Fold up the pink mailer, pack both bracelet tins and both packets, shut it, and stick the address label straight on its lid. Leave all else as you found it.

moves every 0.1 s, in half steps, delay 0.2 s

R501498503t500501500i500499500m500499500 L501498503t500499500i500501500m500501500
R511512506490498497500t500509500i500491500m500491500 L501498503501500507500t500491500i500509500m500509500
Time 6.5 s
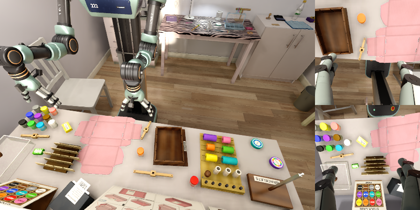C548 R367635370500600500599500484126t500425646i512574647m488574647e379603445 L475652372500600500401500516126t500575645i512426647m488426647e487612448

R527532509475494492500t500512500i500488500m500488500 L502498501502500514500t500488500i500512500m500512500
R545556512473490482500t500511500i500489500m500489500 L504498502503500515500t500489500i500511500m500511500
R561574514485488472500t500508499i500490499m500490499 L503496504502500510500t500492500i500511500m500511500
R568588513492486469500t500506500i500489500m500489500 Lt500493500i500511500m500511500
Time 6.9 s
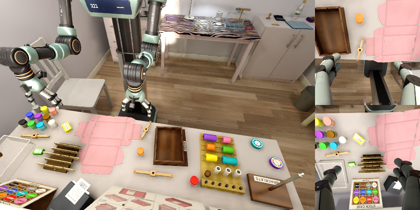C548 R371640371504599490599495487111t500435646i512563647m488563647e380606449 L475652372494600501401494516112t500565646i512436647m488436647e490613448

R566588512487486468500t500506500i500489500m500489500 Lt500494500i500511500m500511500
R555574511484490474500t500506500i500488500m500488500 Lt500494500i500511500m500511500
R540552510487494482500t500507500i500489500m500489500 Lt500494500i500511500m500511500
R525530508490496488500t500508500i500489500m500489500 Lt500493500i500511500m500511500
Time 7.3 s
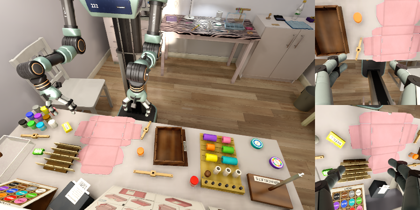C548 R386659373528594482596471499088t500444646i512549647m488549647e382612462 L475652372491600502402491516088t500556646i512451647m488451647e493613447

Rt500509500i500488500m500488500 Lt500492500i500511500m500511500
Rt500509500i500488500m500488500 Lt500491500i500512500m500512500
R500498500t500509500i500488500m500488500 Lt500491500i500512500m500512500
Rt500508500i500488500m500488500 Lt500491500i500512500m500512500
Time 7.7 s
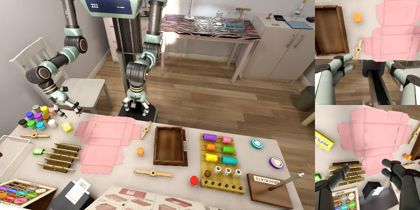C548 R389663374533592479594466502064t500454646i512535647m488535647e382613465 L475651372491600502402491516066t500547646i512464647m488464647e493613447

Rt500511500i500494500m500494500 Lt500490500i500506500m500506500
Rt500512500i500495500m500495500 Lt500489500i500506500m500506500
Rt500512500 Lt500488500 B503501500
Rt500502499i500496499m500496499 Lt500498499i500503499m500503499 B513502499
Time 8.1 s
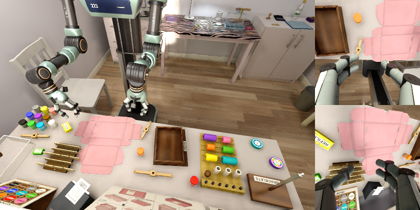C548 R389663373533592479594466502044t500464646i512525647m488525647e382613465 L475651372491600502402491516046t500537646i512474647m488474647e493613447

Rt500508498i500492498m500492498 Lt500491498i500508498m500508498 B525504498
Rt500502500i500499500m500499500 Lt500497500i500501500m500501500 B531505497
Rt500510498i500495499m500495499 Lt500490498i500505499m500505499 B525504498
Rt500502501i500504501m500504501 Lt500498501i500497501m500497501
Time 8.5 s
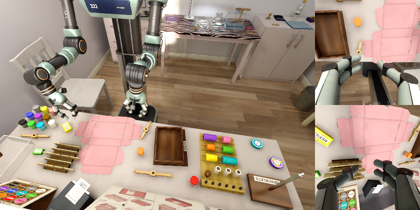C548 R389662366533592478594466501028t500474645i512519646m488519646e382613456 L475651364491600501402491516029t500526645i512480646m488480646e492613438

hold
Rt500498501i500504501m500504501 Lt500502501
hold
hold
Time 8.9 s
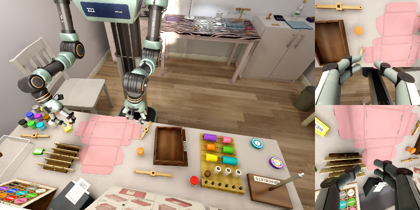C548 R388663363533592479594466501029t500477646i512522647m488522647e382613454 L475651360491600502402491516029t500524646i512478647m488478647e492613436

hold
hold
hold
hold
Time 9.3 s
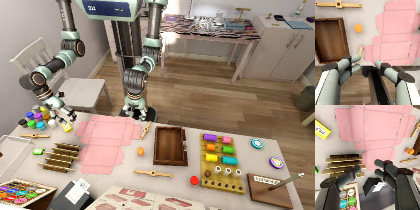C548 R388663362533592479594466501030t500476646i512523647m488523647e382613454 L474652360491600502402491516030t500524646i512477647m488477647e492613435

hold
hold
R500504500e498504495 L500506500e500504496
R499520497e498518495 L499520497e500518496
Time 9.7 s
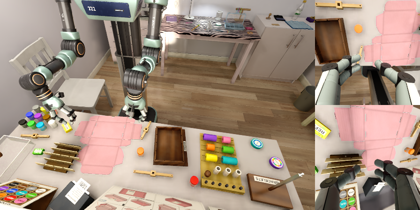C548 R388663363533592478594466501030t500476646i512523647m488523647e382613454 L475651361491600502402491516030t500524646i512477647m488477647e492613436

R501536498e499534497 L501536498e499534497
R501548503e499544497 L502548501e501544498
R501550503e499544497 L501550503e500544500
R500548504e499542497 L500548504e500544500
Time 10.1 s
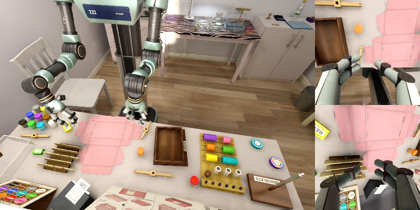C548 R388670362533592479594466501030t500476646i512523647m488523647e382619454 L475659360491600502402491516030t500524646i512477647m488477647e492619436

R499540502e499542497 L500542504e499542497
R499536502e499542497 L501536503e499542497
R500528500e500542496 L500526500e498540495
Re499526497 L500512500e498524495
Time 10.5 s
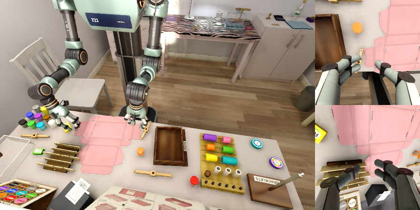C548 R388679362533592478594466501030t500476646i512523647m488523647e382628454 L475668360491600502402491516030t500524646i512477647m488477647e492628436

hold
hold
hold
hold
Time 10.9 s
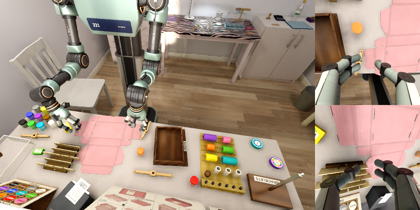C548 R388681362533592478594466501030t500476646i512523647m488523647e382631454 L475670360491600502402491516030t500524646i512477647m488477647e492631435

R501518503 L496506500496522503500
R500534504 L493514496490546506500
R500538504 L491518495487560507500
R500532504 L489520494485566508500
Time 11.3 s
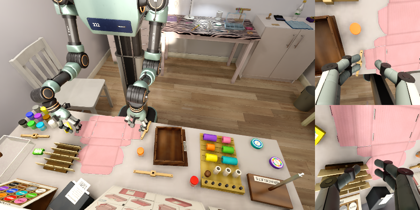C548 R388685362533592479594466501030t500476646i512523647m488523647e382631454 L474671360489599500406490531030t500524646i512477647m488477647e493631436

R500518504 L487520495483568507500
L489520494481570506500
L489518494479568505500
L489518494479568505500
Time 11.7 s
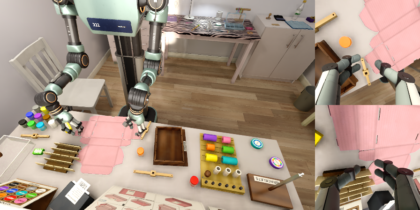C548 R388689363533592479594466501030t500476646i512523647m488523647e381631454 L471676358484599495431492572030t500524646i512477647m488477647e494632438

L488516496480566503500
L489516494478566502500
L488514494477568501500
L489510494477566501500
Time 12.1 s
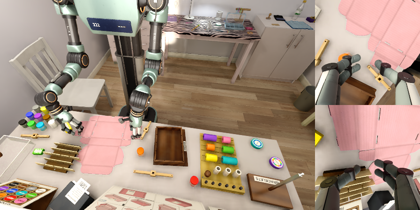C548 R388689363533592479594466501030t500476646i512523647m488523647e381631454 L469679356477597490473503596030t500524646i512477647m488477647e495633440

L489510494477566501500
L489512494475566500500
L488518494473566500500
L489524494473564500500
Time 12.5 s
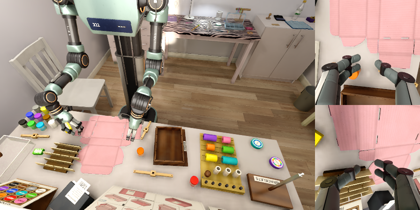C548 R388689363533592479594466501030t500476646i512523647m488523647e381631454 L466682355472595487514517597030t500524646i512477647m488477647e496633441

L490530497476556499500
L492528498480546499500
L496518500487528500500
hold
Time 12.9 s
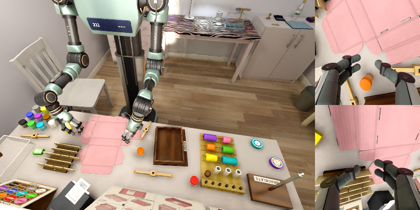C548 R388689363533592478594466501030t500476646i512523647m488523647e381631454 L464688353466592483555534576030t500524646i512477647m488477647e497633442

hold
hold
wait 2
L499496502
hold
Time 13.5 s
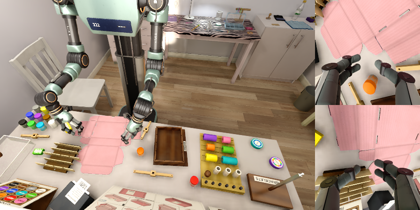C548 R388689363533592479594466501030t500476646i512523647m488523647e381631454 L464689353465592482559536573030t500524646i512477647m488477647e497633442

hold
hold
R503520504 L503520504
R503542506 L503542506
R503552506 L503552508
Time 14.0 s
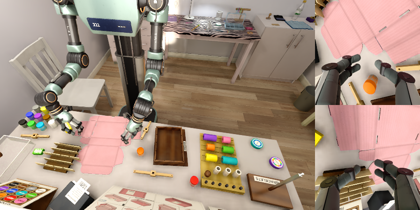C548 R388689363533592478594466501030t500476646i512523647m488523647e381631454 L463689353465592482558536573030t500524646i512477647m488477647e497633442

R502546505 L501546507
R501538507 L501538507
R499528511 L502528510
R501514516 L502514517
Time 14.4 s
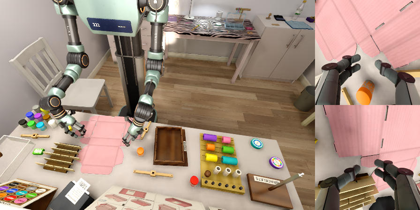C548 R389700364533592479594466501030t500476646i512523647m488523647e381631454 L464699354465592483559536573030t500524646i512477647m488477647e498633442

R502504526 L503504524
R506502537 L505500534
R507502542t500498501 L506500541
R508502545t500497501 L506500544
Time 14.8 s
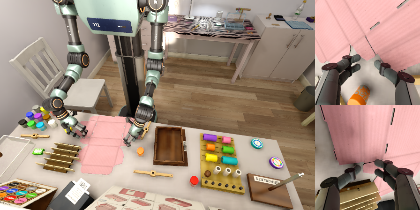C548 R389702367533592478594466501028t500478645i512523647m488523647e382632458 L464702358465592482558536573028t500523645i512477647m488477647e498634446

R509500548 L507500542
R509502548t500496501 L509500543t500503501
R510502546 L509500543
R508502545500504500500 L505500534500504500500
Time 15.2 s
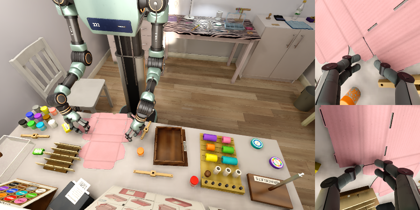C548 R390702376533592478594467501028t500477645i512523647m488523647e384634467 L466702366465592482558536572028t500522645i512477647m488477647e500635455

R506502544500508500500t500496501 L501500521500508500500t500504501
R502502539501508498500 L497500510500510500500
R501502537503510499500 L497500505502510501500
R500502534503510499500 L495500504502510501500t500504501
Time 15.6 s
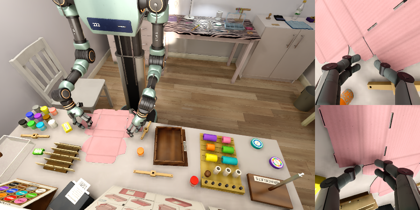C548 R392702384532592476594467498029t500476645i512523647m488523647e386635476 L466702372464592483561537570029t500523645i512477647m488477647e500635459

R502500530501510498500 L494498503500508500500t500504501
R501488516 L495486497500506500500
R498474499 L494472490t500504501
R496464487t500499501 L495464484t500501500
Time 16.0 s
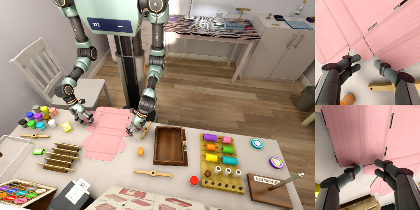C548 R392702389531592475594466492030t500476645i512523647m488523647e386635482 L466702372463592486565536567030t500524646i512477647m488477647e500635458

R498466486t500502500 L497466485t500498500
R499478493 L500478491t500497499
Rt500502499
hold
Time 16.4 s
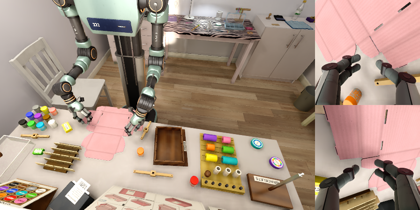C548 R391696387531592475594466492031t500474646i512523647m488523647e386635480 L465695369463592487566536566032t500526646i512477647m488477647e500635456

hold
R520498522489496494500t500504500i500495500m500495500 L501502494509492514500t500496500i500505500m500505500
R543500543477492488500t500505500 L501506485519482528500
R565502565466486482500t500505500i500494500m500494500 L505506478526476536500t500496500i500505500m500505500
